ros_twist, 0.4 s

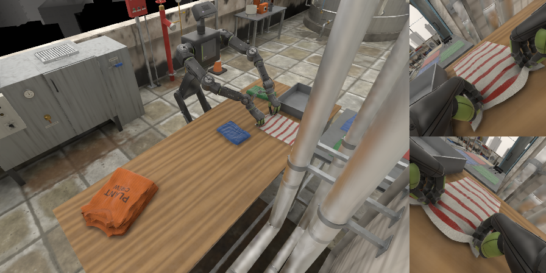R 694 -76 18, 2 11 -99, 99 15 4, 0, tips 17 45 122, 21 59 126, 4 57 124, -13 53 121, -27 55 109. L 693 87 18, 1 -12 -99, -99 15 -3, 0, tips 17 -45 122, 22 -59 125, 4 -56 124, -12 -53 122, -28 -55 109. Base. Camera 1359 -1248 1113, -54 49 -68, 70 71 -4

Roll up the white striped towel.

right_twist: {linear: {x: -0.050, y: -0.002, z: 0.082}, angular: {x: 0.00, y: 0.00, z: 0.00}}
right_gripper: {position: 0.000}
right_thumb: {thumb_x: 0.000, thumb_y: 0.000, thumb_z: 0.000}
right_index: {index_x: 0.000, index_y: 0.000, index_z: 0.000}
right_middle: {middle_x: 0.000, middle_y: 0.000, middle_z: 0.000}
right_ring: {ring_x: 0.000, ring_y: 0.000, ring_z: 0.000}
right_little: {little_x: -0.001, little_y: -0.004, little_z: 0.000}
left_twist: {linear: {x: -0.053, y: 0.003, z: 0.084}, angular: {x: 0.00, y: 0.00, z: 0.00}}
left_gripper: {position: 0.000}
left_thumb: {thumb_x: 0.000, thumb_y: 0.000, thumb_z: 0.000}
left_index: {index_x: 0.000, index_y: 0.000, index_z: 0.000}
left_middle: {middle_x: 0.000, middle_y: 0.000, middle_z: 0.000}
left_ring: {ring_x: 0.000, ring_y: 0.000, ring_z: 0.000}
left_little: {little_x: 0.000, little_y: 0.000, little_z: 0.000}
cmd_vel: {linear: {x: 0.000, y: 0.000}, angular: {z: 0.000}}
